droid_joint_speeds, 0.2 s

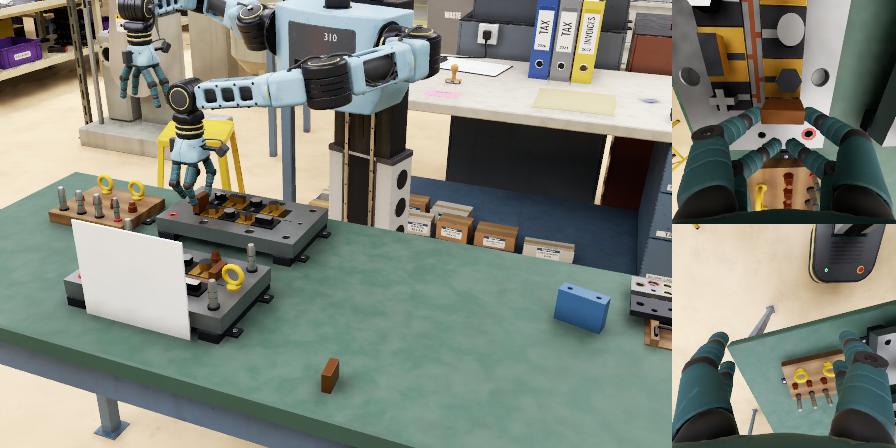R joints 64 112 -56 130 -77 91 111, 303 -421 217, 0 0 -100, 0 100 0, 112, tips 19 -66 131, 19 66 131, -19 66 131, -19 -66 131. L joints 87 -4 -99 70 -92 80 89, 464 -91 91, 4 1 -100, 97 25 5, 38, tips 19 26 131, 19 -29 131, -19 -10 127, -19 9 127. Torso joints 740. Base. Camera 1420 997 717, -73 -53 -44, -59 80 1

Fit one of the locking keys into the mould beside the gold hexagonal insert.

[0.00, 0.00, 0.00, 0.00, 0.00, 0.00, 0.00, 0.00, 0.000, 0.000, 0.000, 0.000, 0.000, 0.000, 0.000, 0.000, 0.000, 0.000, 0.000, 0.000, -0.01, 0.03, -0.01, 0.04, -0.01, -0.01, 0.01, 0.79, 0.000, 0.000, 0.000, 0.000, 0.000, 0.000, 0.000, 0.000, 0.000, 0.000, 0.000, 0.000, 0.000, 0.000, 0.000, 0.00]
